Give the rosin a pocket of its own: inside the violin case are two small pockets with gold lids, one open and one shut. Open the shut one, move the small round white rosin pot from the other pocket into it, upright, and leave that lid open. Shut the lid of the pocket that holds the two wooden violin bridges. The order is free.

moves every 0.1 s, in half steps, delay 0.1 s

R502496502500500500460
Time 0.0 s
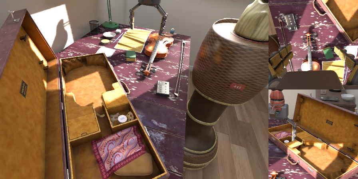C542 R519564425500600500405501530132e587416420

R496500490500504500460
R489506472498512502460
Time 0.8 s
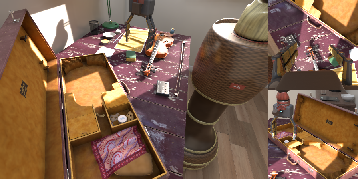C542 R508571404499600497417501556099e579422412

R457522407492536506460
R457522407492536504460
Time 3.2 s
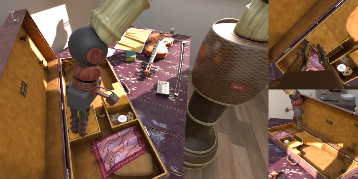C542 R464603313479597491524514596022e552473363

R502510502
R504518504
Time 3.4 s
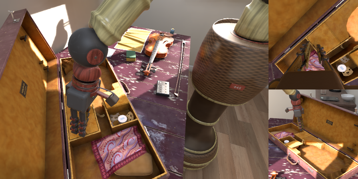C542 R464604313479597491524514596022e552473363

R504518504500500500478
R504518504
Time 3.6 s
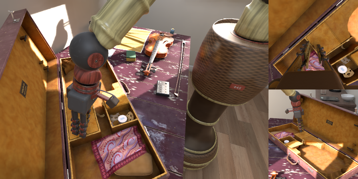C542 R464606313479597491524514596022e551475363

R504516504
R504512502
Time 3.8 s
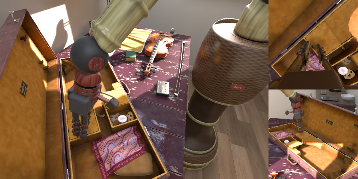C542 R464608313480597491524514596022e551476363

R502506502
hold
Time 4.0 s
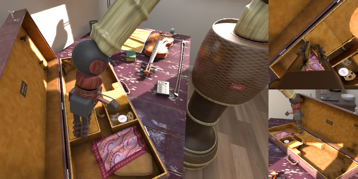C542 R464610314479597491524514596018e550477363

hold
hold
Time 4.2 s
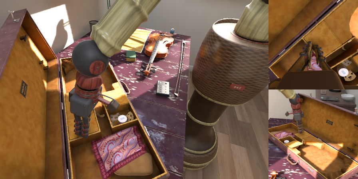C542 R464610314479597491524514596008e550478363

hold
hold
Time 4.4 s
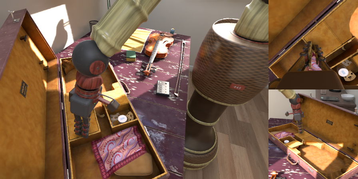C542 R464610314479597491523514596008e550478363

R500478504488502496500
R498458510478504493500
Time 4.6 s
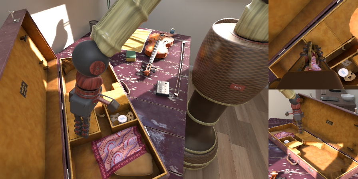C542 R464610314480597491523514596007e550478363

R493442522470508489500
R491440532468510489500
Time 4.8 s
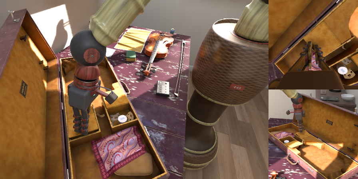C542 R464606315483597481525522594007e549475366

R487446540466510487500
R484452548466508487500
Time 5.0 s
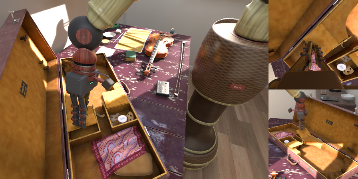C542 R462600318487594470529533590006e548471372

R482460553468508485500
R480468557468508485500
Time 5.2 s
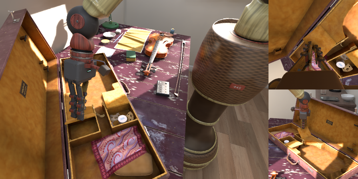C542 R460596323491590458533542584006e546469379

R478478561468508485500
R476486563468508487500
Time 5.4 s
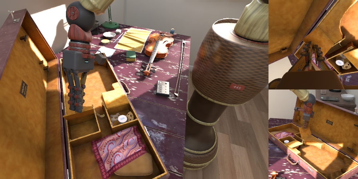C542 R458593328495585448538550578006e544470386

R480494557474508487500
R485502546482506489519
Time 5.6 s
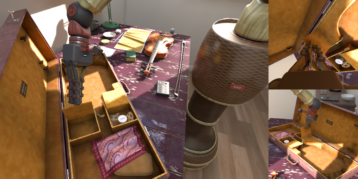C542 R455592335498578438543557570006e541473394

R491502526492504496500
hold
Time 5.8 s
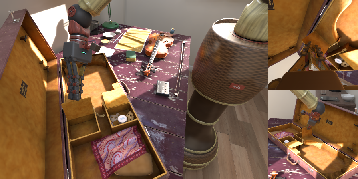C542 R454592339500574433546560565007e538478399

hold
hold
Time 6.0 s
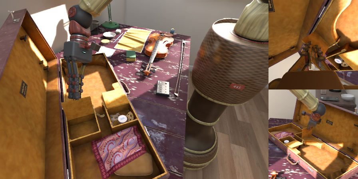C542 R454592339499574432546560565008e538479400

hold
hold
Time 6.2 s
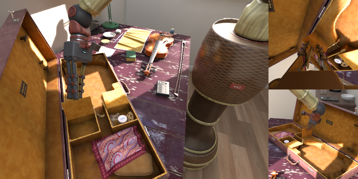C542 R453592339499574433546560565022e538478400

R504496502
R504496500500500502519
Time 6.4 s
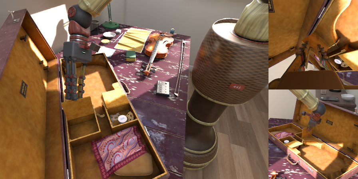C542 R453592339499574433546560566025e538478399

R508490496502490508500
R512486492504480514500
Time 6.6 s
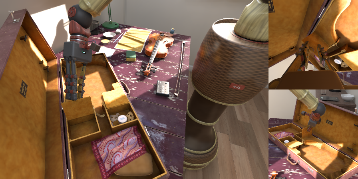C542 R453593339499574433546560566025e538478399

R516486487505474520500
R520494485505474522500
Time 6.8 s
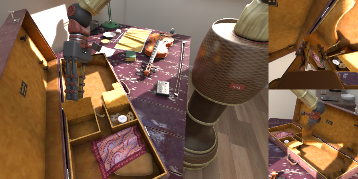C542 R454591338500575434536561570026e539477399

R518506489505476522500
R514520498505478520500
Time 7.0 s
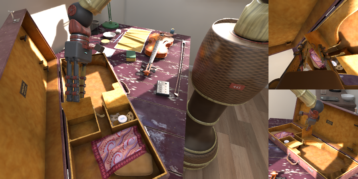C542 R456591336500576436524563574037e540475397

R499522524506486512500
R484518548504496506500
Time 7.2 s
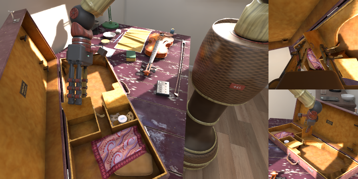C542 R457594336499578437514562577044e540476396

R476518561504504500500
R478524557504506496500
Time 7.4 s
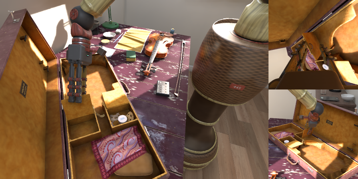C542 R455596342498579438514561578044e539478398

R483526545504510494500
R489534536504512494500
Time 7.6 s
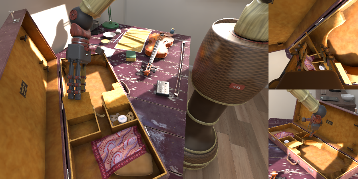C542 R452599347499580439517560578044e538480401

R493532526504512494500
R495526520504512494500
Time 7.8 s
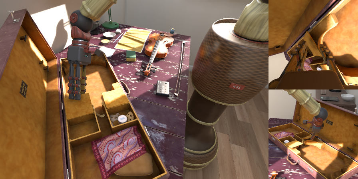C542 R451603350498580441521558578044e536483402

R495520516502510494500
R496516514502510496500
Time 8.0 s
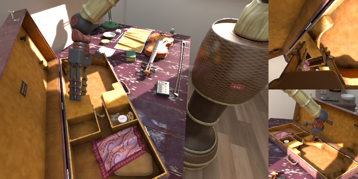C542 R450606352497581442526557578044e536486403

R498508510
hold
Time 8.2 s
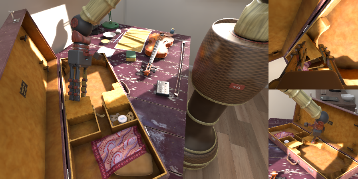C542 R449608354497582442529556578044e535488404

hold
hold
hold
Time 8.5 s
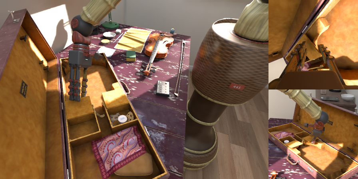C542 R449608354497582442529556578044e535488404

hold
R504494500
R506492502
hold
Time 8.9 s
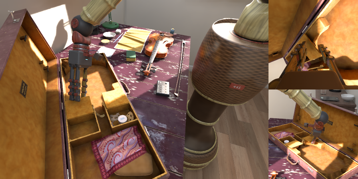C542 R449608354497582443529556578044e535488404

R504494502
hold
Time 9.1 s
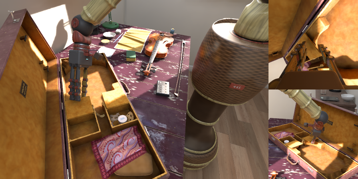C542 R449608354497582443529556578044e535487404

hold
R502478512506508498500
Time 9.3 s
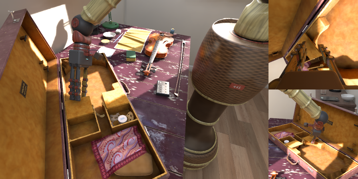C542 R449608354497582443529556578044e535487404

R501460520512516494500
R514442514516522493500
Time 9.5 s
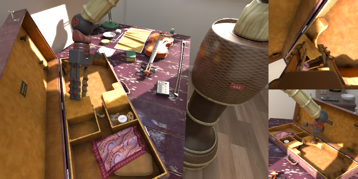C542 R449606355495583445533553578044e536486404

R536446499520526489500
R557462482522528489500
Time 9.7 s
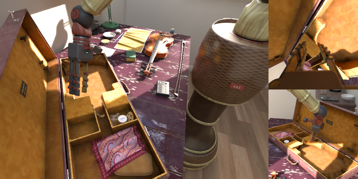C542 R451601356494586450541548578044e538479403

R571482468524530489500
R579498462524530489500
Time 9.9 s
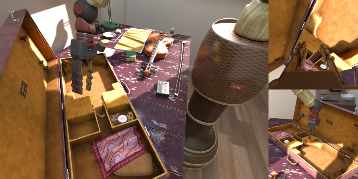C542 R457598354492590458551540577044e541469399

R579498462522530489500
R581498465522528489500
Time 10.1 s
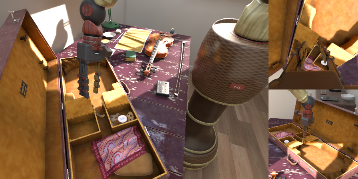C542 R465598350491594467560531573044e546463394

R581498465522528487500
R581502461522530487500
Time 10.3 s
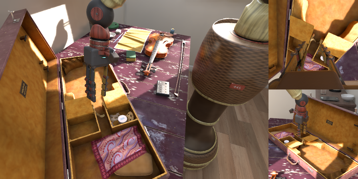C542 R473598347492597475568523569044e549458388

R581510461524530489500
R579520458522530489500
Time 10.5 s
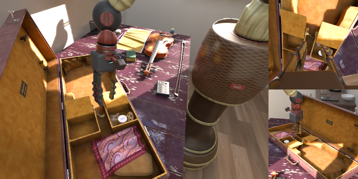C542 R481599343494599484576515563044e553455383

R575528460520528489500
R563530468516522491500
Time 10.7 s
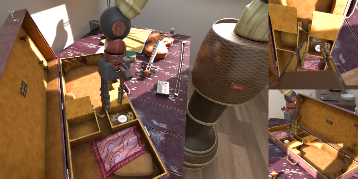C542 R489601338497600492583507555044e556455377

R545522477512516494500
R524510489
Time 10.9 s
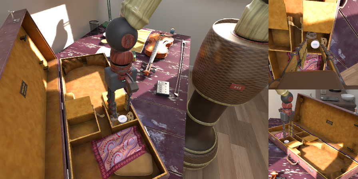C542 R495605335499600498587502550044e557457371

hold
hold
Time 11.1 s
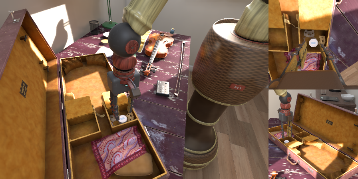C542 R497606334500600500588500548044e558458369

hold
R502514500500500498500
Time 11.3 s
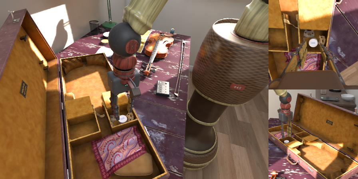C542 R497606334500600500588500548044e558458369

R504532498
R504542500
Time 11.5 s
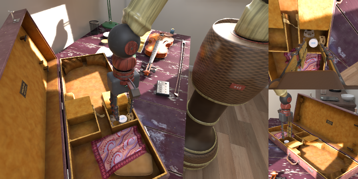C542 R497608334501600500588500548044e557459369

R502538500
R502530502
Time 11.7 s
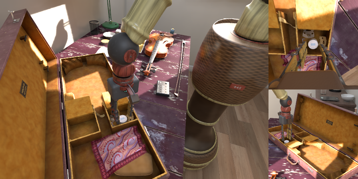C542 R497613334501600500588499548044e556462368

R504524502
R504512502
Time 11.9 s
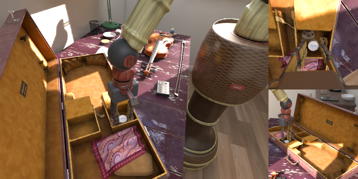C542 R497616334501600500588499548044e555465367

hold
R502496500
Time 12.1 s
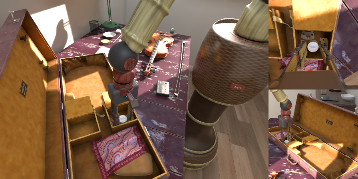C542 R497618334501600500588499548044e554466367

R502496500500500500484
hold
hold
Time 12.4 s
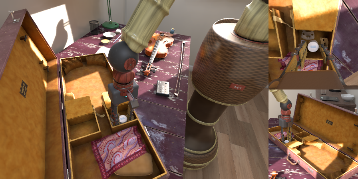C542 R497618334501600500588499548044e554467367

hold
hold
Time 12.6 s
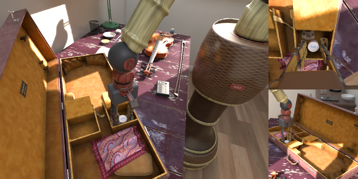C542 R497618334501600500588499548044e554467367

hold
hold
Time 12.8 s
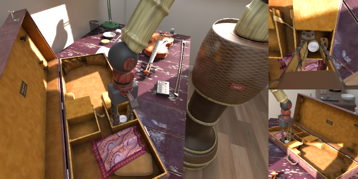C542 R497618334501600500588499548038e554467367

hold
hold
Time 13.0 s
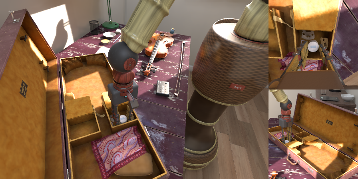C542 R497618334501600500588499548037e554467367

hold
R502472502
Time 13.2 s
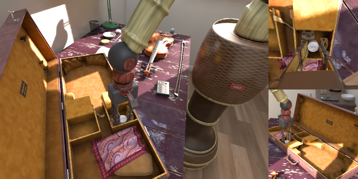C542 R497618334501600500588499548037e554467367

R502444502
R494414500500492502500
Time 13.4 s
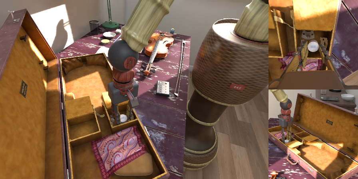C542 R497615334501600500588499548037e554466367

R484410497500484500500
R450434486500474500500
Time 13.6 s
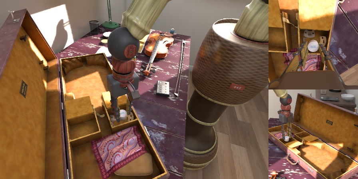C542 R496606334500600500586500551037e557460368

R419470477500466498500
R399498473502462498500
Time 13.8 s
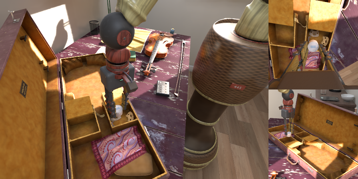C542 R490600332500600500581500559037e557457369

R395502471500462500500
R403502473500462502500
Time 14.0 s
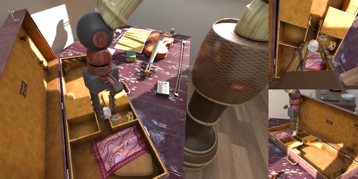C542 R479601329502600501572498570037e552465368

R413500475498466504500
R435508482498474504500
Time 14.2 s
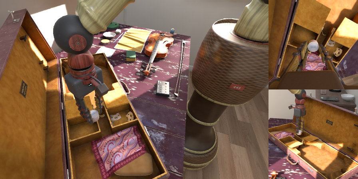C542 R468601325502600501562498579037e548474367

R458516487498482504500
R482514493500490502500
